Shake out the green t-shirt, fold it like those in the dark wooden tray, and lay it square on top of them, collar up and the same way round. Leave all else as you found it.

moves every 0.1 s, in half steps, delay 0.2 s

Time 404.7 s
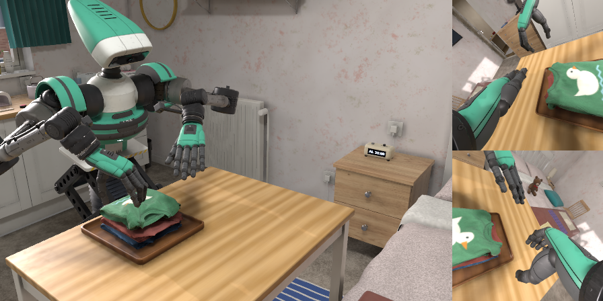C520 R437612470500600500600500502063t515508624i521586625m504586625r488586622l472588609e346596504 L470617517499599490507510599029t554395574i527357597m505347602r482355598l461380589e500589625

L452528504485516501500
L452530504484516503500
L449530505483516505500e498530512
L445530504485516505500
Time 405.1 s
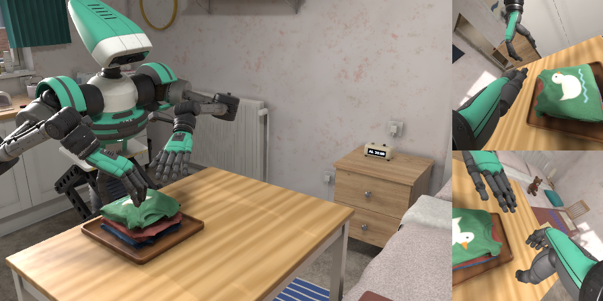C520 R437612470500600500600500502063t515508624i521586625m504586625r488586622l472588609e346596504 L460622518496598478518522596029t556396574i527357597m505347602r482355598l461380589e500596628

L439528503485518505500
L437530503485518505500
L439532503485518505500
L444534503485516505500
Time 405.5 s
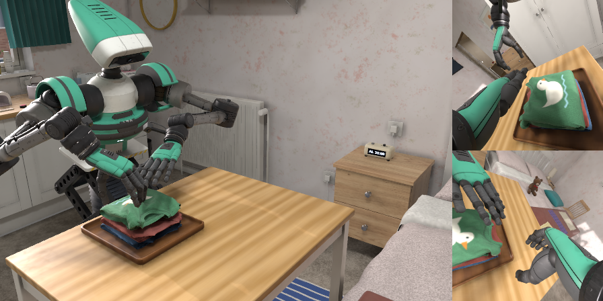C520 R437612470500600500600500502063t515508624i521586625m504586625r488586622l472588609e346597504 L448629518490594469528533590029t555396574i527357597m505347602r482355598l461380589e499603630

L452536502485516505500
L465538502487516506500
L480540501490514505500
L491540501492508504500
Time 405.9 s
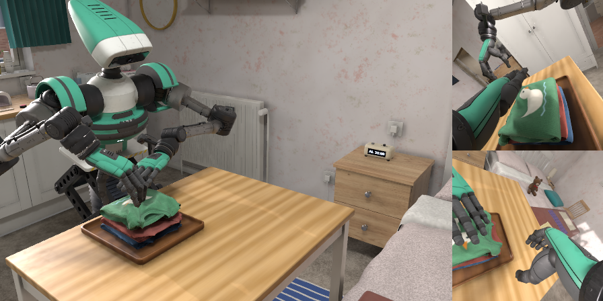C520 R437612470500600500600500502063t515508624i521586625m504586625r488586622l472588609e346596504 L436636518482590461538543582029t555396574i527357597m505347602r482355598l461380589e496610630

L498538499495504502500
L500534500
L500528500
L500520500
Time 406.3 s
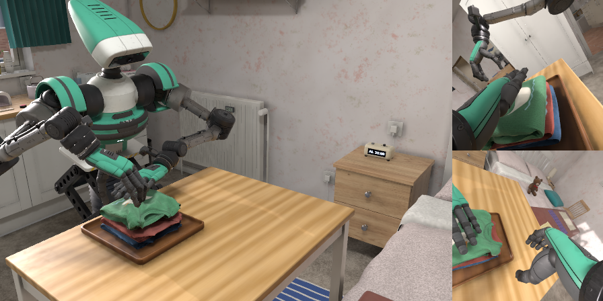C520 R437612470500600500600500502063t515508624i521586625m504586625r488586622l472588609e346596504 L433644518477587457542549577029t555396574i527357597m505347602r482355598l461380589e495614632

L500510500
hold
hold
hold
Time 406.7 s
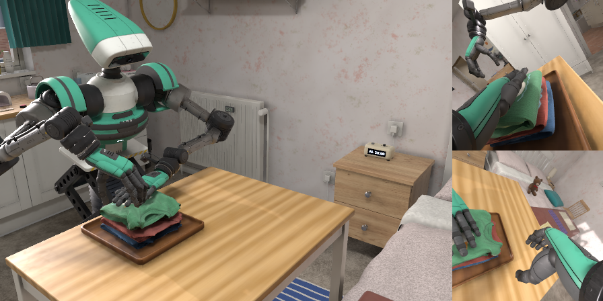C520 R437612470500600500600500502063t515508624i521586625m504586625r488586622l472588609e346596504 L434648518477587457542549576029t555396574i527357597m505347602r482355598l461380589e494615632

hold
L500500500
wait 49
L499504502
L500508500
L500512500
L500512500
L499514502e501496498
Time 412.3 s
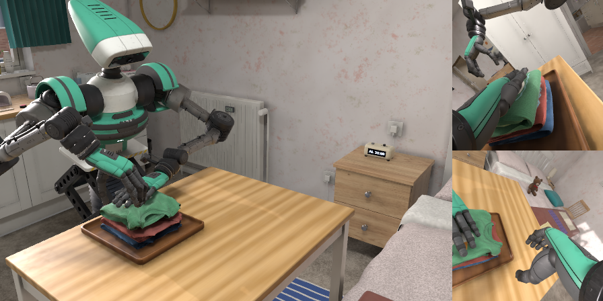C520 R437612470500600500600500502063t515508624i521586625m504586625r488586622l472588609e346596504 L434649518477587457542549576029t555396574i527357597m505347602r482355598l461380589e494616632

L500514500e501496498
L500514500e498502499
R500500500 L500514500
L500514500
